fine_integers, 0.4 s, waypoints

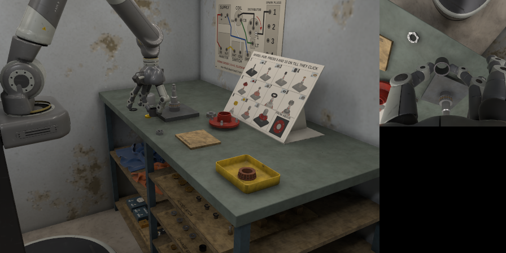R 514 51 74, 0 0 -100, -37 93 0, 33, tips 0 -31 175, 30 106 170, 0 25 178, -30 103 173. Base. Camera -48 -1168 484, 48 80 -35, 85 -52 -1
51415,5098,7417,-5908,30836,16,3272,0,-3111,17509,3034,10638,17038,0,2490,17751,-3034,10337,17315,0,0,0

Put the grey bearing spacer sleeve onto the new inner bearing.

56621,8073,14483,-2836,31315,-19,1787,0,-2222,17267,3034,9727,17513,0,1148,17330,-3034,10839,17025,1,1,0
